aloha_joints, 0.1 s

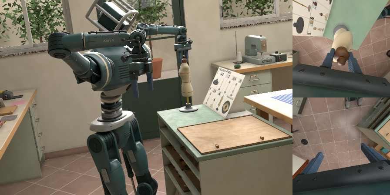R joints -21 122 31 108 120 -87 32, 392 -344 416, 0 0 -100, 0 100 0, 110. L joints 41 125 -67 70 122 -81 88, 120 737 361, 0 0 -100, -64 -77 0, 37. Torso joints 501. Base. Camera 1060 -1500 714, -48 84 -24, 88 47 -11
[0.708, 2.188, -1.175, 1.230, 2.127, -1.413, 1.539, 0.34, -0.362, 2.126, 0.541, 1.889, 2.097, -1.516, 0.552, 1.00, 0.501, 0.000, 0.000, 0.000]

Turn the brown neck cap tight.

[0.799, 2.171, -1.175, 1.234, 2.052, -1.458, 1.044, 0.25, -0.362, 2.126, 0.541, 1.889, 2.097, -1.516, 0.552, 1.00, 0.500, 0.000, 0.000, 0.000]
